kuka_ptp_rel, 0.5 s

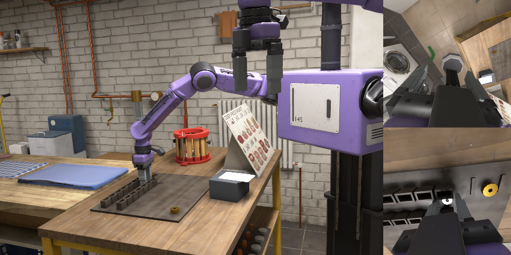R joints 111 13 -31 71 50 -55 13, 526 -511 21, 0 0 -100, -73 -69 0, 39. L joints 149 22 39 70 4 -117 65, 536 210 436, 0 0 -100, 0 -100 0, 94. Torso joints 828. Base. Camera 1006 772 494, -48 -86 -19, -87 49 -6

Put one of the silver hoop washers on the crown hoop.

R: PTP_REL {A1 -0.03, A2 -0.49, A3 -0.43, A4 0.43, A5 0.84, A6 0.03, A7 -0.48}
R: GRIP(0.5)
L: PTP_REL {A1 0.04, A2 0.04, A3 0.00, A4 0.06, A5 -0.02, A6 0.02, A7 0.00}
